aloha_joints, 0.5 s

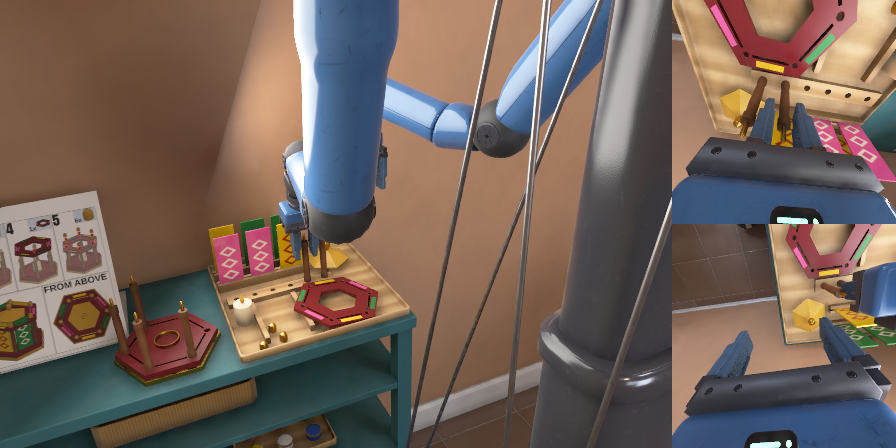R joints -22 26 78 0 -104 22, 554 -23 1004, 0 0 -100, 0 100 0, 94. L joints -13 12 78 -2 -80 10, 539 121 893, 18 -1 -98, 5 100 0, 28. Torso joints 832. Base. Camera -410 458 1450, 82 -36 -44, -42 -91 -5
[-0.218, 0.212, 1.364, -0.032, -1.401, 0.166, 0.29, -0.386, 0.460, 1.354, 0.000, -1.814, 0.386, 1.00, 0.832, 0.000, 0.000, 0.000]

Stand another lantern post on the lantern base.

[-0.218, 0.213, 1.361, -0.032, -1.401, 0.166, 0.00, -0.385, 0.460, 1.354, 0.000, -1.814, 0.386, 1.00, 0.832, 0.000, 0.000, 0.000]
